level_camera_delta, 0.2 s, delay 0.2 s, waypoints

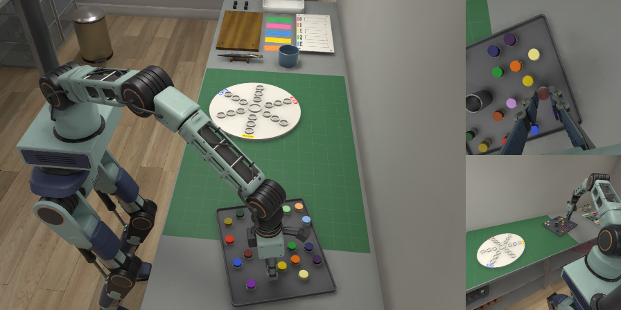R 105 988 605, 11 99 1, 7 1 -100, 24. Base. Camera 1867, 0 69 72, 100 0 0

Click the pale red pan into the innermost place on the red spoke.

R504460569500501500490 B500501500
